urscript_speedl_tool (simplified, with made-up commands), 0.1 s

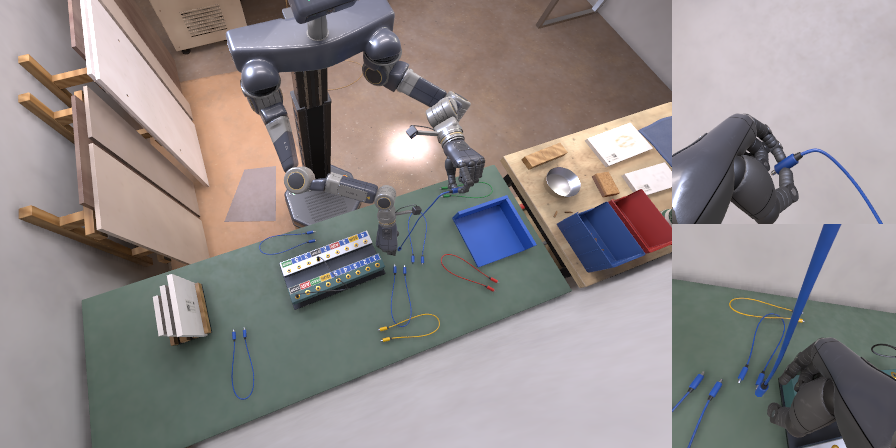R 238 1123 327, 30 95 2, -13 7 -99, 14, tips 15 26 124, 15 67 125, 6 44 75, -10 40 66, -22 40 59. L 329 709 346, 12 57 -82, -16 82 55, 1, tips 19 -35 106, 19 -56 107, 6 -45 63, -10 -43 56, -22 -42 51. Base. Camera 2131, 1 94 35, 100 -1 0

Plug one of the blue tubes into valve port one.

right: speedl(in_tool([0.046, -0.004, 0.010, 0.04, 0.02, 0.01]), a=5)
right: rq_move(216)
right: set_thumb([0.000, 0.000, 0.000])
right: set_index([0.000, 0.000, 0.000])
right: set_middle([0.000, 0.000, 0.000])
right: set_ring([0.000, 0.000, 0.000])
right: set_little([0.000, 0.000, 0.000])
left: speedl(in_tool([0.000, 0.000, 0.000, 0.00, 0.00, 0.00]), a=5)
left: rq_move(255)
left: set_thumb([0.000, 0.000, 0.000])
left: set_index([0.000, 0.000, 0.000])
left: set_middle([0.000, 0.000, 0.000])
left: set_ring([0.000, 0.000, 0.000])
left: set_little([0.000, 0.000, 0.000])
set_base([0.000, 0.000, 0.00])
